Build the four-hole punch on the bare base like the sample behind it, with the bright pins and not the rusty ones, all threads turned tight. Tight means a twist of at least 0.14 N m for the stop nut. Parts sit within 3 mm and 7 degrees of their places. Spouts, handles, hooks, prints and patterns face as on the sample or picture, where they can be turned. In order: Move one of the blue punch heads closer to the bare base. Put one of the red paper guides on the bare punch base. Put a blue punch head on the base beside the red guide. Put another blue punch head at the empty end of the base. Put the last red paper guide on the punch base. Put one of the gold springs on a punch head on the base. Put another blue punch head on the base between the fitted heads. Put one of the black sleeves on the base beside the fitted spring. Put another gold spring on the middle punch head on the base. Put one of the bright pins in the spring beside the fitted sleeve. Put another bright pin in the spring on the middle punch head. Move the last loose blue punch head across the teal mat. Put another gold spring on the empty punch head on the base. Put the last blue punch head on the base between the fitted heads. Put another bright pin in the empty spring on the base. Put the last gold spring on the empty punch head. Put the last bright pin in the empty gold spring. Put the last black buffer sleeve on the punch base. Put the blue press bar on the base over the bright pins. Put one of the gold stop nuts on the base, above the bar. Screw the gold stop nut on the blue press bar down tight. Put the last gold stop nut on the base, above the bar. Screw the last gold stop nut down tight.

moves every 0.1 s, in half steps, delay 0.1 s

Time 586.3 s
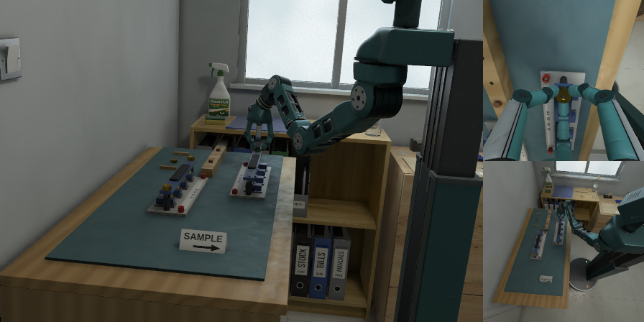C515 R518612707499600500582500442019t500483652i515509651m484509652e555589645

R501498498t500505498i494497497m506496497
Rt500499500i501500500m499500500
R503496499t500499500
Rt500499500i501501500m498501500
R500492500t500499500i502501500m498501500
R500486500t500494499i505503500m495503500
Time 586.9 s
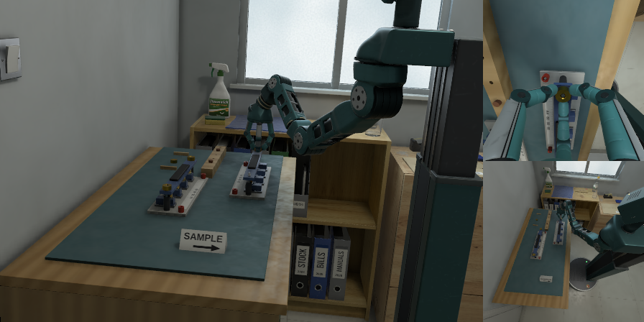C515 R518612706500600499582500442024t500480653i517510652m482511652e555589645

R497472497t500493499
R491460489500498500500t500495500i504502501
R475458471501494503500
R463464451501488503500
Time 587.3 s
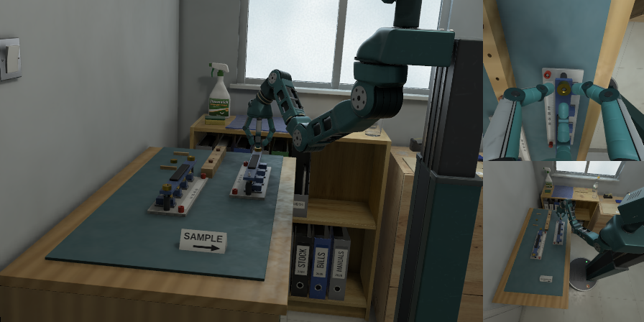C515 R516605705499600500582500443036t500473652i522513652m477513652e553587646

R450474432501484503500
R442484419501480504500
R438490411502478507500
R440490410502478507500
